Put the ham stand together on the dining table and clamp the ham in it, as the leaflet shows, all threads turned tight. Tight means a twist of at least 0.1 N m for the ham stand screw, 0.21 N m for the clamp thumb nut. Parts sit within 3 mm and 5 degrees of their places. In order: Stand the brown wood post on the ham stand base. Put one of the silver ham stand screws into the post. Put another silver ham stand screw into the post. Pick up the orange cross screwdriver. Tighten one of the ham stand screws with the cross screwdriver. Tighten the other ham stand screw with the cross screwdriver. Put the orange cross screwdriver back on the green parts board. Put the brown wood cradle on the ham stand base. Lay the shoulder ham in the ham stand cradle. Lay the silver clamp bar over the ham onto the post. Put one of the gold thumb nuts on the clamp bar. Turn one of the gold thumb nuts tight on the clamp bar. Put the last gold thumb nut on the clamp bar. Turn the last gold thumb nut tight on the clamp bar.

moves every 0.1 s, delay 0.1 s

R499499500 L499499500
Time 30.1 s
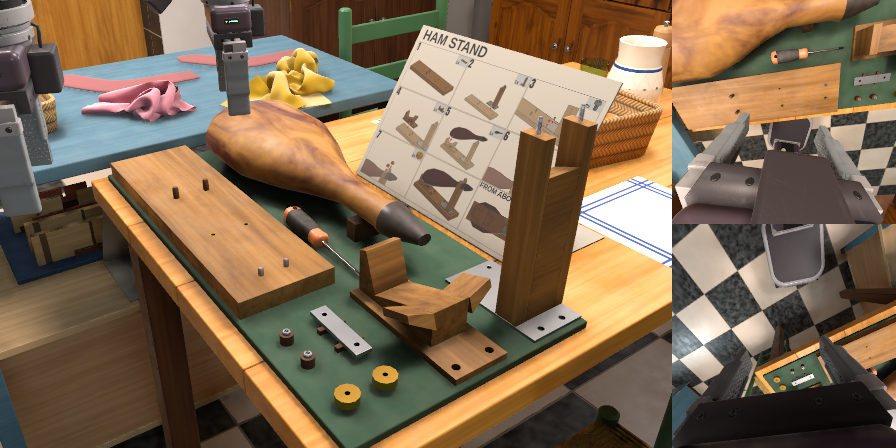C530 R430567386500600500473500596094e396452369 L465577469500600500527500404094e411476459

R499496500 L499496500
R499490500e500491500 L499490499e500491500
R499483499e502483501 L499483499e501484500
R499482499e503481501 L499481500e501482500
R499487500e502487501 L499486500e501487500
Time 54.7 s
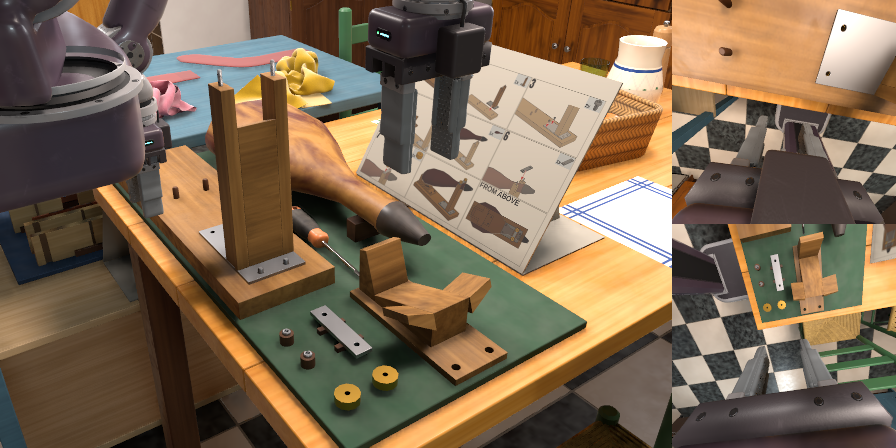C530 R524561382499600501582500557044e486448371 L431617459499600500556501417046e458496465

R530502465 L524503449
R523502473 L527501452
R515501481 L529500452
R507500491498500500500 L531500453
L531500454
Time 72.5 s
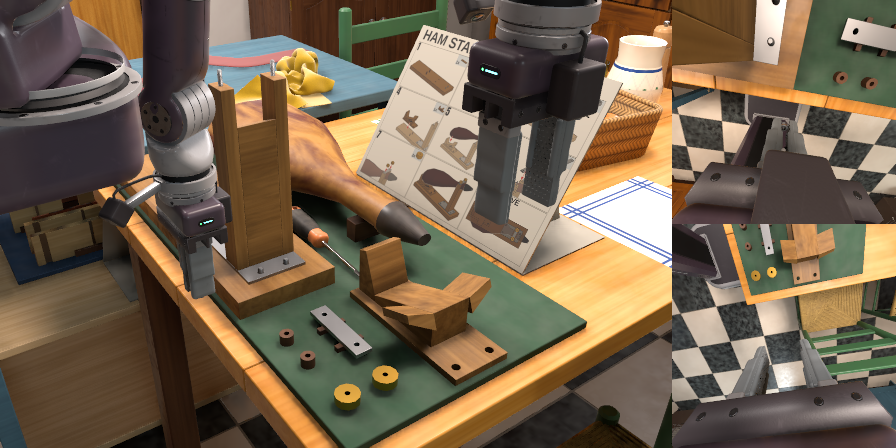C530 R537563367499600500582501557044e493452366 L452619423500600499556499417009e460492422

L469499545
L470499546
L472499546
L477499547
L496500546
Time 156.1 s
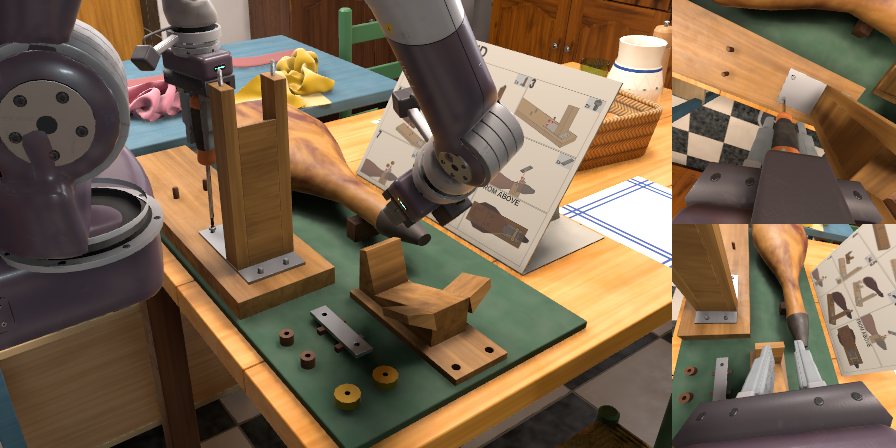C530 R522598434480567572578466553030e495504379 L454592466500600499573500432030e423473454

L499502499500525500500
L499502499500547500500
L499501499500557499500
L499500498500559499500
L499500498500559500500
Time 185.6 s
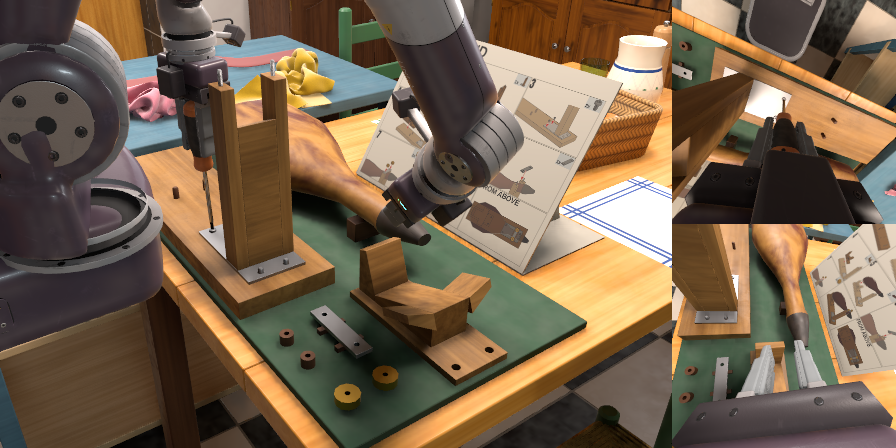C530 R522598433480567572578466553030e495504379 L453593465500600500427500568030e424473454

L500494499500478500500
L500497498500459500500
L500499499500450500500
L500500500500449500500
L500499500500448500500
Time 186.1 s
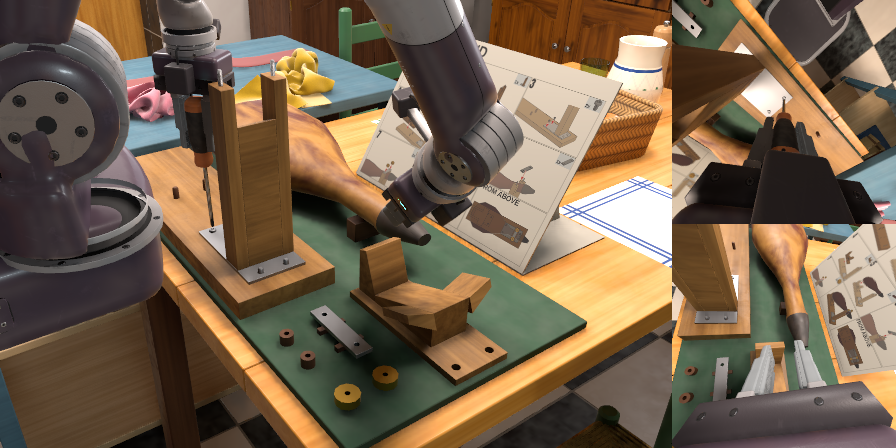C530 R522598433480567572578466553030e495504379 L453592464500600500401500513030e423472454

L501499499500448500500
L501499500501449500500
L500499500500448500500
L500499500500448500500
L500499501500448500500
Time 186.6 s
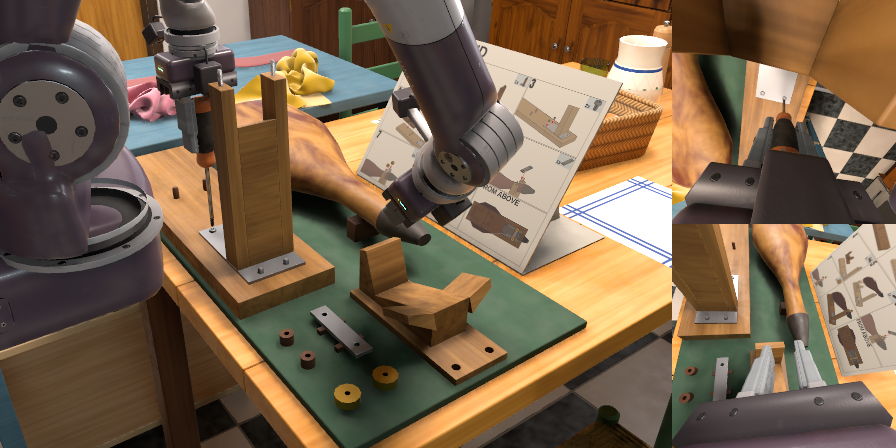C530 R522598433480567572578466553030e495504379 L454592464500600500441500419030e424472454

L500500501500448500500
L499500501500449500500
L499500501500449500500
L499500501500448500500
L498500501500448500500
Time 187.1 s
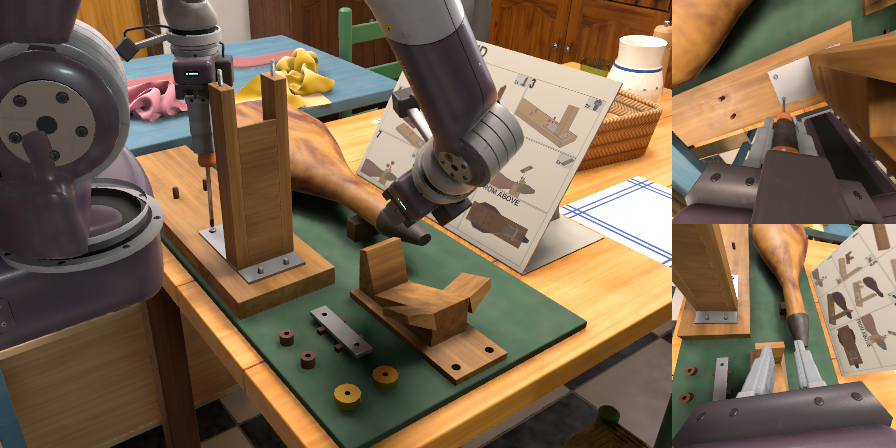C530 R521598433480567572578466553030e495504379 L454592465499600500525500403030e424473454

L498500501500452500500
L499500501500470499500
L499501500500489499500
L499502500500498500500
L499502499500504500500
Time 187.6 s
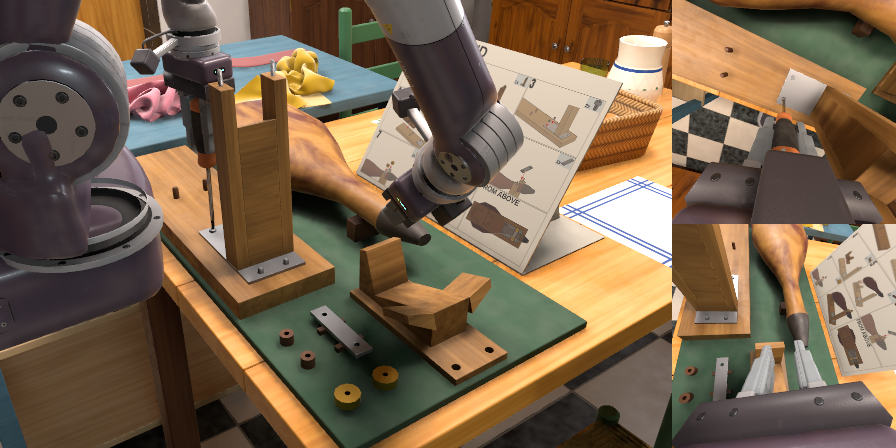C530 R521598433480567572578466553030e495504379 L454593466500600500573500432030e425473455

L500501499500525500500
L500501498500547500500
L500501498500557499500
L499501498500559499500
L499501498500559499500
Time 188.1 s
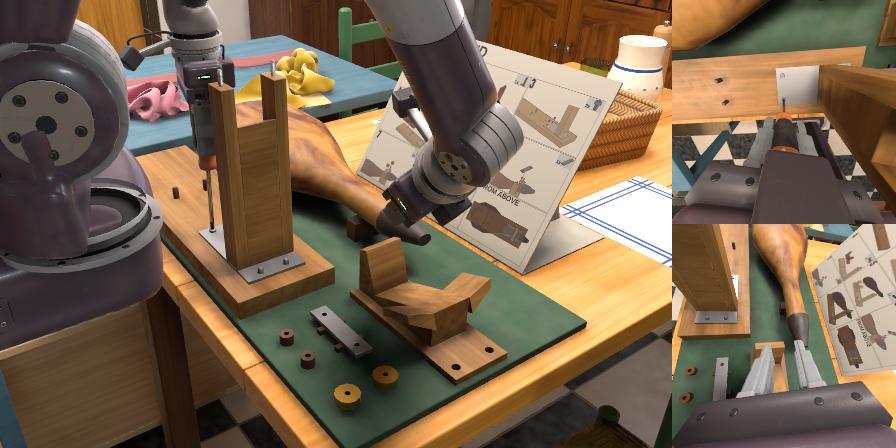C530 R521598433480567572578466553030e495504379 L454593465500600500512500401030e425473454

L499501498500560500500
L499501499500560500500
L498501499500560499500
L498501499500560499500
L498501499500559499500
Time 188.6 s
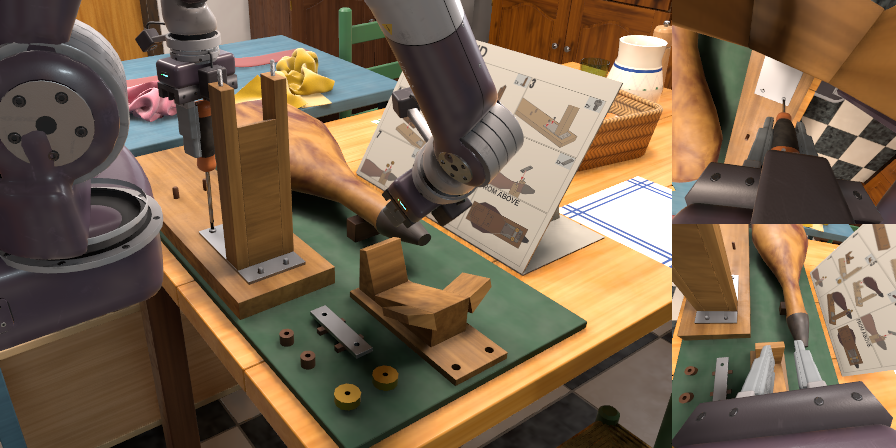C530 R521598433480567572578466553030e495504379 L454593464500600500410500456030e425473454

L498501500500560499500
L498501500500560499500
L498501500500560499500
L498501500500555499500
L499501500500535499500
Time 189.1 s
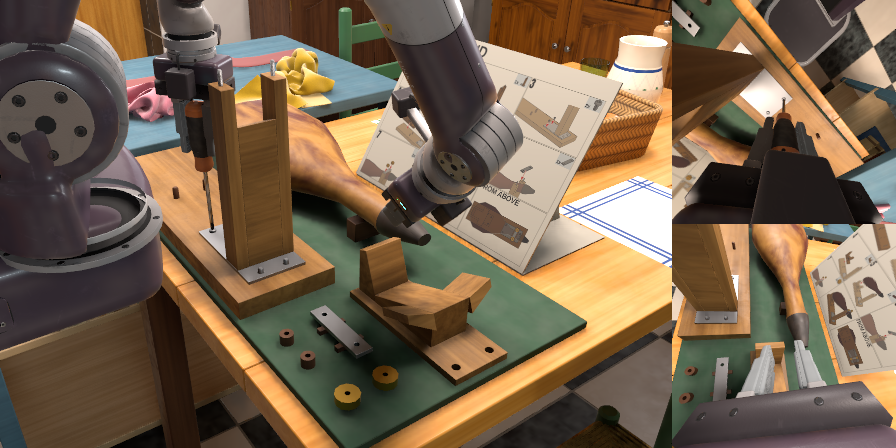C530 R521598433480567572578466553030e495504379 L453593464500600500420500560030e425473454

L499501500500513499500
hold
hold
L500497499
L500494499500496500500
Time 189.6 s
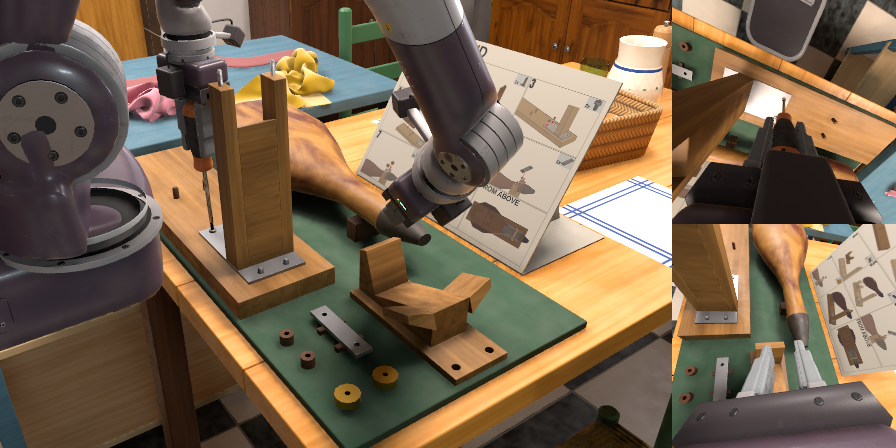C530 R521598433480567572578466553030e495504379 L453593464500600500427500568030e424473454

L500494499500478500500
L500497499500459500500
L500499499500450500500
L501499499500449500500
L501499500501448500500
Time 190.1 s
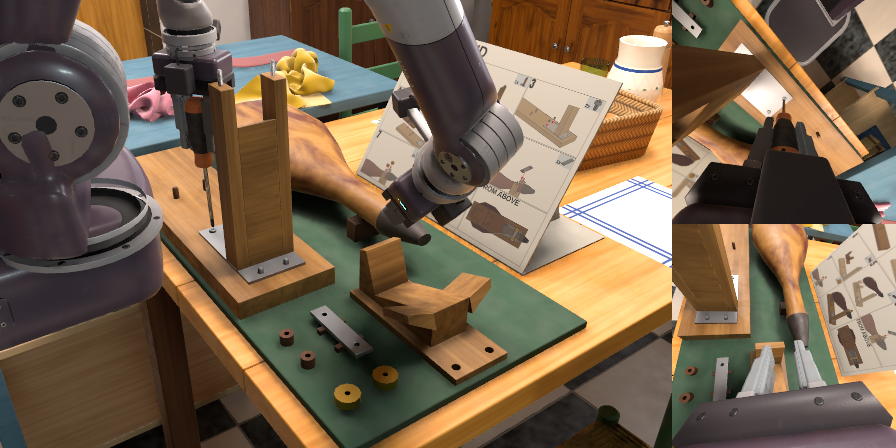C530 R522598433480567572578466553030e495504379 L453592464500600500401500514030e423472453

L500499500500448500500
L500499500500449500500
L500499500500448500500
L500500501500448500500
L500500501500449500500
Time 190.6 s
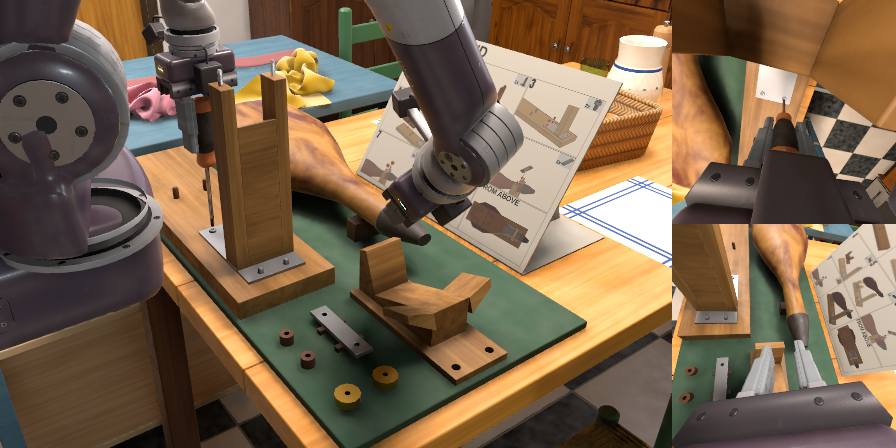C530 R522598433480567572578466553030e495504379 L454592465500600500441500419030e424472454

L499499501500448500500
L499499501500448500500
L499500501500448500500
L499500501500449500500
L499500501500448500500
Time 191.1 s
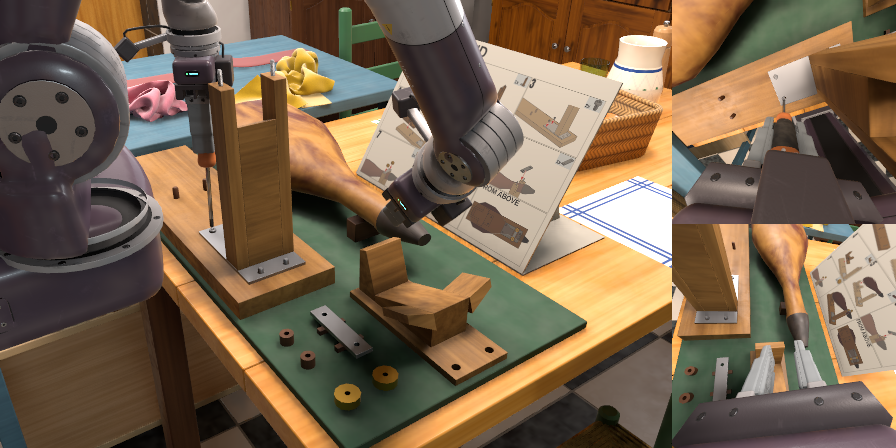C530 R521598433480567572578466553030e495504379 L454592465499600500525500403030e424473454

L499500501500452500500
L498501501500470499500
L498501500
L499501500500498500500
L499501500
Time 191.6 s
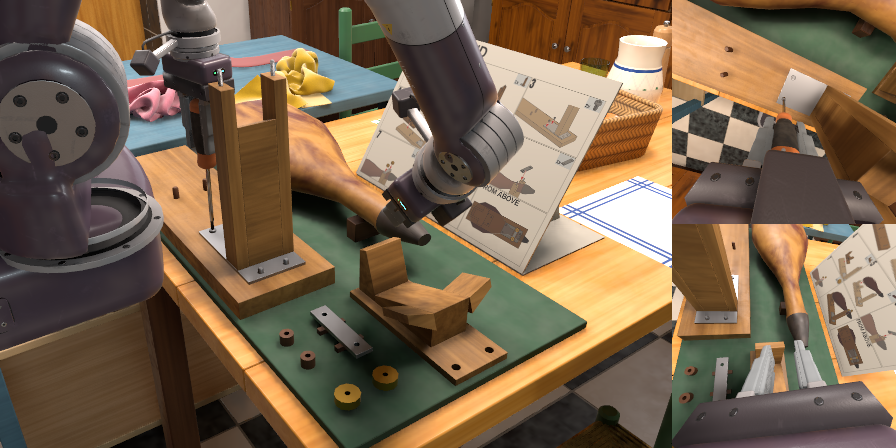C530 R521598433480567572578466553030e495504379 L454593466500600500573500432030e425473455

hold
L499500499
hold
hold
L499500499500513500500
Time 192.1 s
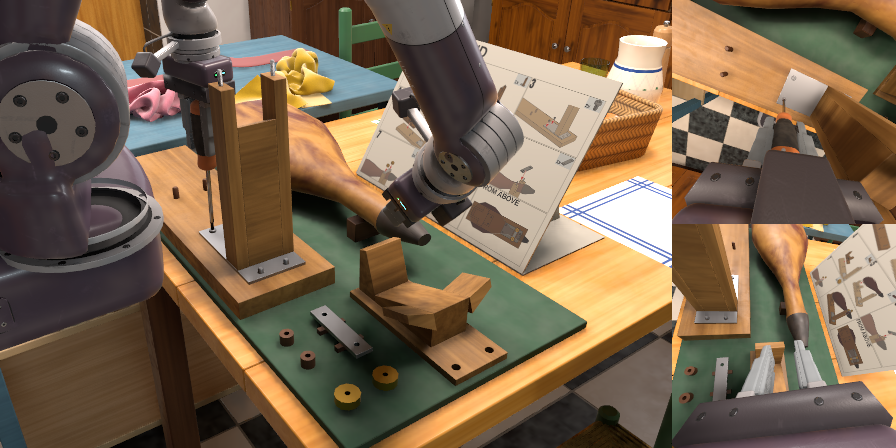C530 R521598433480567572578466553030e495504379 L454593466500600500573500432030e425473455

L500501499500527500500
L500501499500532500500
L499501499499532500500
L499501499499532500500
L499501499500532500500
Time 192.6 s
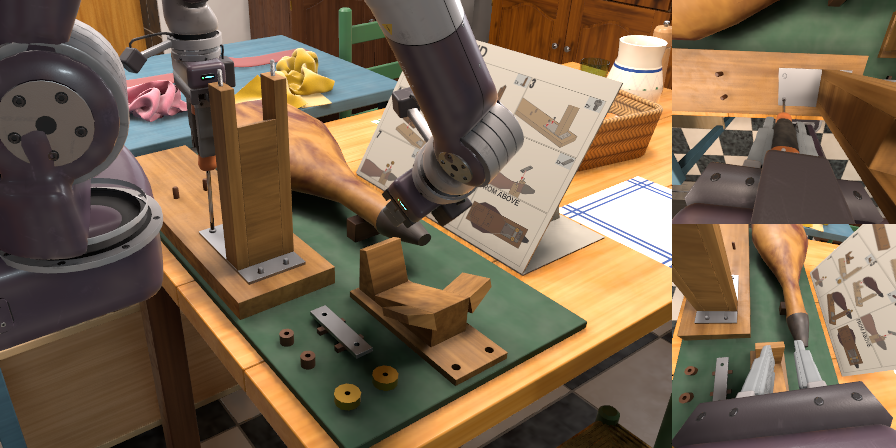C530 R522598434480567572578466553030e495504379 L454594465500600500526500403030e425473455

L499501498500532500500
L499501498500532500500
L499501499500532500500
L498501499500533499500
L498501499500532499500
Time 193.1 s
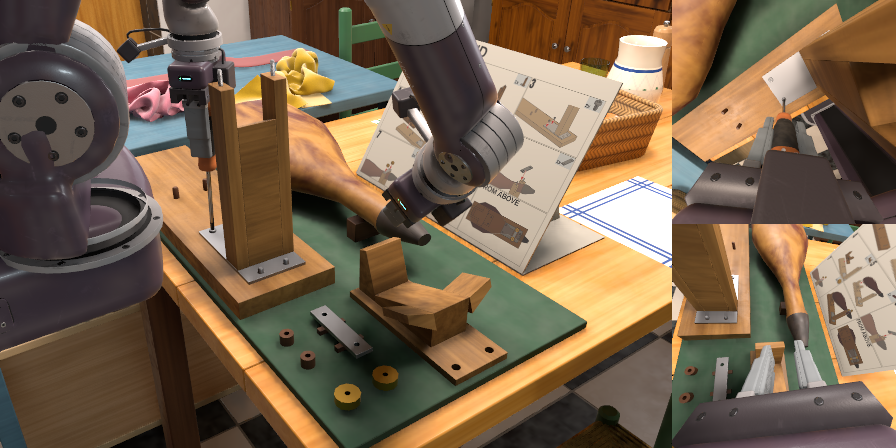C530 R521598433480567572578466553030e495504379 L454594465499600500473500404030e425473454

L499501499500532500500
L499501499500532500500
L499501499500532500500
L498501499500532500500
L498501500500533499500
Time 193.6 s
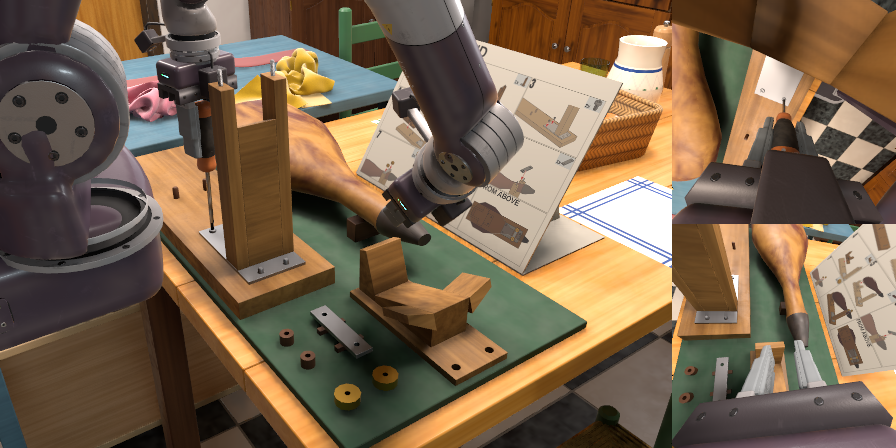C530 R521598433480567572578466553030e495504379 L454594464499600500419500441030e425473454

L498501500500532499500
L499501500500532500500
L499501499500533500500
L498501500500532499500
L498501500500532499500
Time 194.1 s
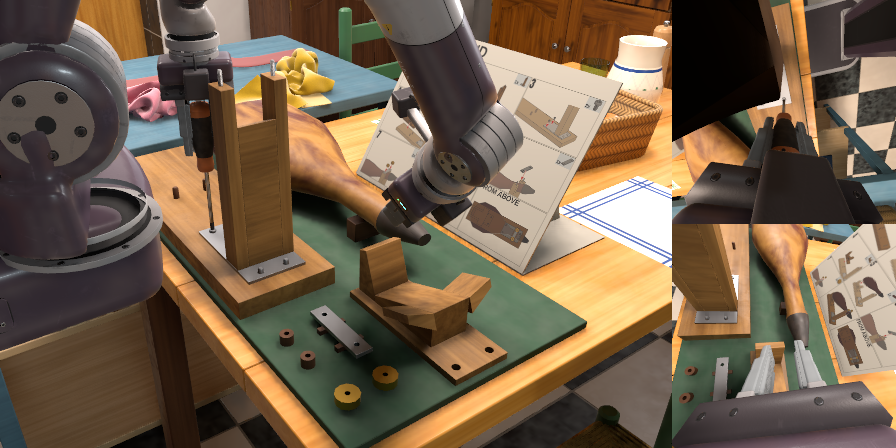C530 R522598433480567572578466553030e495504379 L454594464499600500400499492030e425473454

L498501500500532499500
L499500500500532499500
L499500500500532499500
L499500500500532500500
L499500500500530499500
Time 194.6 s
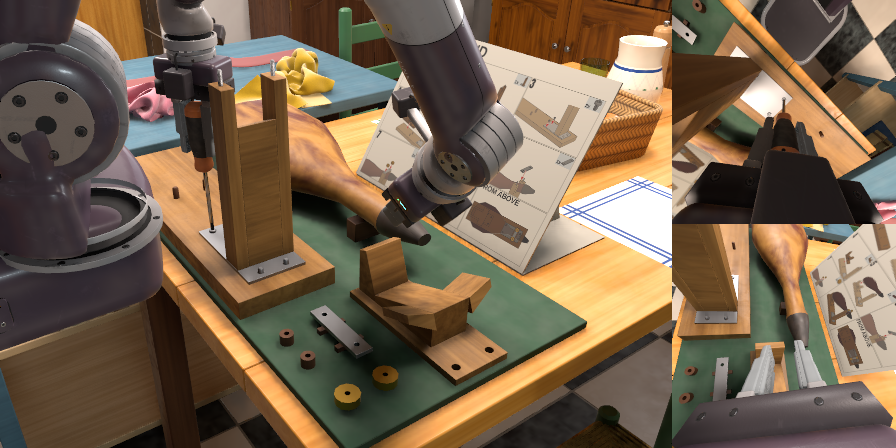C530 R521598434480567572578466553030e495504379 L453594464499600500417500555030e425473454

L499500500500519499500
hold
hold
L499497499
L499494499500496499500
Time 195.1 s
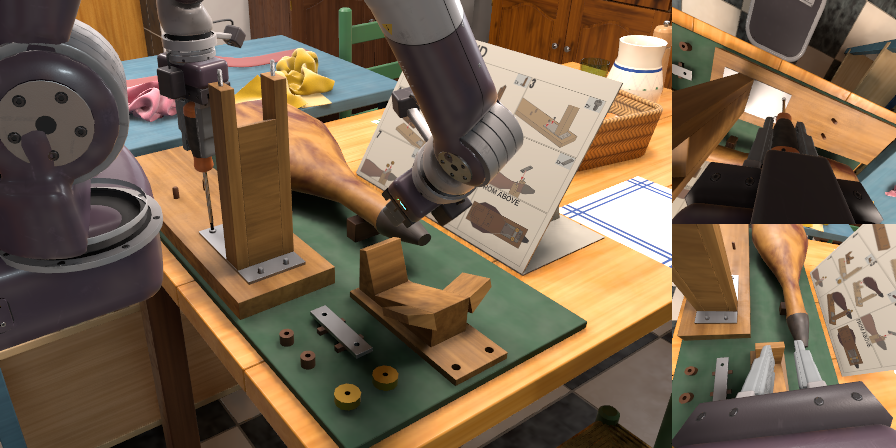C530 R522598433480567572578466553030e495504379 L453594465500600500427500568030e424473454

L500494499500478499500
L500497499500459500500
L501499499500450501500
L501500500500449501500
L500500500500449500500
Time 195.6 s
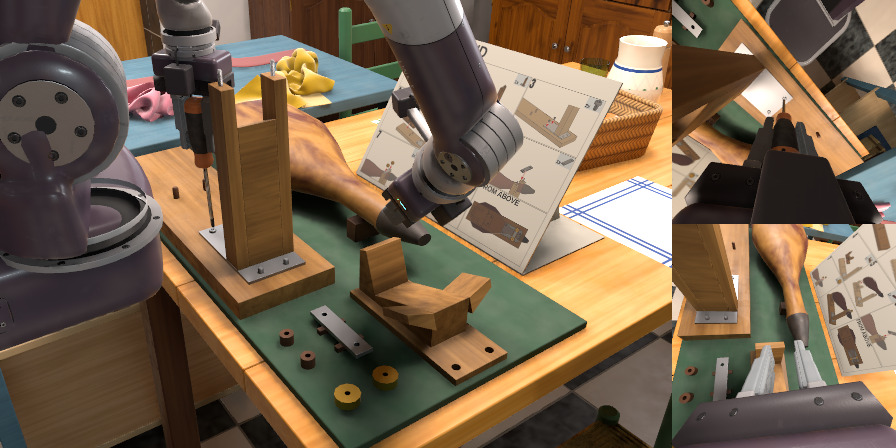C530 R522598434480567572578466553030e495504379 L454592464500600500400500504030e424472454

L500499500500448500500
L500499500500448500500
L500499500500448500500
L500499501500448500500
L500499501500448500500
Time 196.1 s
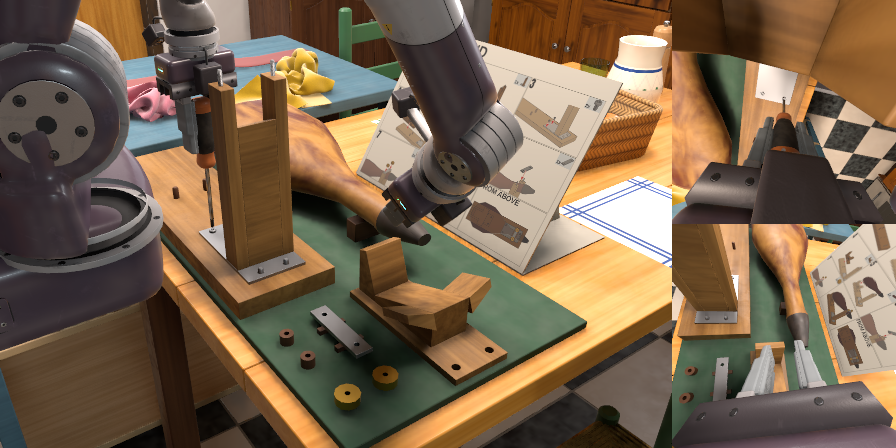C530 R522598434480567572578466553030e495504379 L454592465500600500441500419030e424472454

L500500501500448500500
L499500501500449500500
L499500501500448500500
L499500501500448500500
L498500501500448500500
